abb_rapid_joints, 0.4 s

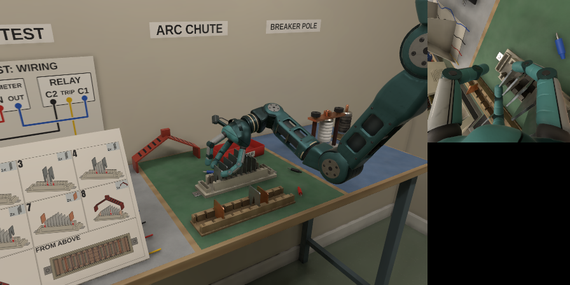R joints 15 22 92 79 -87 114, 558 80 941, 26 61 -75, -30 -69 -66, 50, tips 0 -29 150, 32 18 151, -30 17 152. Torso joints 666. Base. Camera 41 744 1361, 57 -73 -38, -79 -62 -1
MoveAbsJ [15.4,21.6,91.7,78.9,-86.6,114.4], vmax, fine, tool0;
g_MoveTo 50.4;
Set_thumb [0.0,-29.2,150.4];
Set_index [31.7,18.3,151.5];
Set_middle [-30.1,17.4,151.7];
Set_torso [666.2];
Set_base [0.0,0.0,0.0];

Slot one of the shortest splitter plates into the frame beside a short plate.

g_MoveTo 64.5;
Set_thumb [0.0,-39.9,152.5];
Set_index [34.4,19.9,152.6];
Set_middle [-34.8,20.0,152.8];
